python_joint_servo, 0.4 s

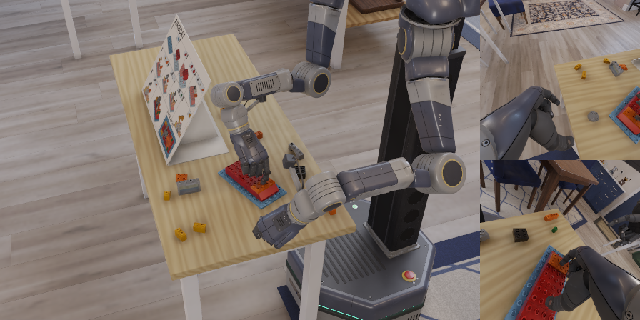R joints -37 29 23 72 20 -99 -88, 424 9 50, 4 -9 -100, -30 95 -10, 47, tips 15 3 124, 16 88 125, 6 44 74, -10 40 66, -21 39 60. L joints 70 41 -65 81 64 -79 9, 476 271 113, -27 -50 -82, -95 0 31, 47, tips 15 -4 124, 15 -89 125, 6 -43 74, -10 -40 66, -21 -39 60. Torso joints 570. Base. Camera 860 1093 1111, -26 -71 -66, -93 36 -2
right.servo_j([-0.639, 0.511, 0.396, 1.251, 0.342, -1.726, -1.537])
right.gripper.move(0.047)
right.move_thumb(0.015, 0.003, 0.124)
right.move_index(0.016, 0.088, 0.125)
right.move_middle(0.006, 0.044, 0.074)
right.move_ring(-0.010, 0.040, 0.066)
right.move_little(-0.021, 0.039, 0.060)
left.servo_j([1.222, 0.710, -1.132, 1.415, 1.113, -1.384, 0.157])
left.gripper.move(0.047)
left.move_thumb(0.015, -0.004, 0.124)
left.move_index(0.015, -0.089, 0.125)
left.move_middle(0.006, -0.043, 0.074)
left.move_ring(-0.010, -0.040, 0.066)
left.move_little(-0.021, -0.039, 0.060)
torso.move(0.570)
base.move(0.000, 0.000, 0.000)

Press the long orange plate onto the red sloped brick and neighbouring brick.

right.servo_j([-0.639, 0.506, 0.384, 1.243, 0.311, -1.716, -1.528])
right.gripper.move(0.049)
right.move_index(0.014, 0.092, 0.126)
right.move_middle(0.006, 0.044, 0.073)
right.move_ring(-0.010, 0.040, 0.065)
left.servo_j([1.218, 0.716, -1.129, 1.411, 1.116, -1.385, 0.159])
left.move_thumb(0.014, -0.004, 0.124)
left.move_little(-0.021, -0.040, 0.059)
torso.move(0.568)
